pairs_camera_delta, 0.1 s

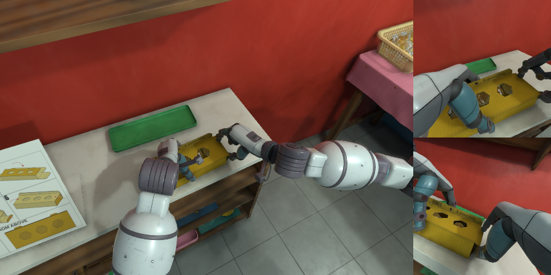R 62 32 887, -47 28 84, -47 -88 4, 27, tips 20 25 153, 22 90 155, 9 54 93. L -76 84 855, 31 40 86, 43 75 -50, 104, tips 21 3 153, 30 -129 154, 6 -113 155. Base. Camera 782, -1 -59 -81

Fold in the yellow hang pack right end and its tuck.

R: position x=-5 y=-7 z=-4 rotation rx=-0.3 ry=+0.3 rz=+0.1 grip=-3 thumb thumb_x=+4 thumb_y=+2 thumb_z=+0 index index_x=-1 index_y=-3 index_z=-1 middle middle_x=+0 middle_y=+0 middle_z=+0 | L: position x=+1 y=+2 z=+3 rotation rx=-0.3 ry=+0.1 rz=+0.3 grip=-15 thumb thumb_x=+0 thumb_y=-29 thumb_z=+0 index index_x=+0 index_y=+7 index_z=+2 middle middle_x=+0 middle_y=+6 middle_z=+0 | base forward=+0 left=+0 turn_left=+0.0
